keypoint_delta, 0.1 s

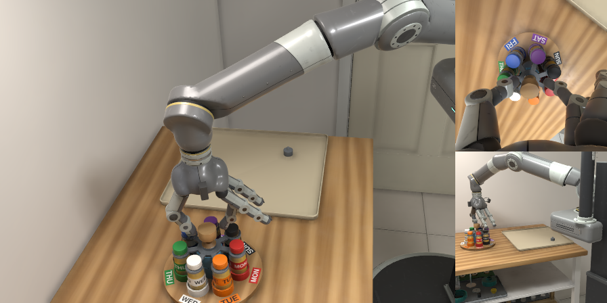R -103 726 786, 0 100 0, 98 0 19, 48, tips 0 -36 175, 30 122 159, 0 36 178, -30 122 159. Camera 864, -5 57 82, 100 8 0

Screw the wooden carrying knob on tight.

R499500503502500478496500522t500498501i500503498m500499500r500503498
